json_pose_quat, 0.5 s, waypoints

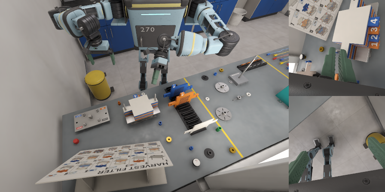R 419 -290 239, 0 0 -100, 0 -100 0, 110. L 526 -2 199, 76 -22 -62, -65 -29 -70, 8. Base. Camera 985 -10 726, -57 -6 -82, -5 100 -4
{"right": {"position": [0.419, -0.290, 0.239], "rotation": [0.002, -1.000, -0.001, 0.000], "gripper": 0.110}, "left": {"position": [0.526, -0.002, 0.199], "rotation": [0.173, -0.696, 0.569, -0.403], "gripper": 0.008}, "base": [0.000, 0.000, 0.000]}

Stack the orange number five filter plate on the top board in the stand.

{"right": {"position": [0.419, -0.290, 0.240]}, "left": {"position": [0.542, 0.110, 0.200], "rotation": [-0.063, -0.784, 0.548, -0.286], "gripper": 0.009}}
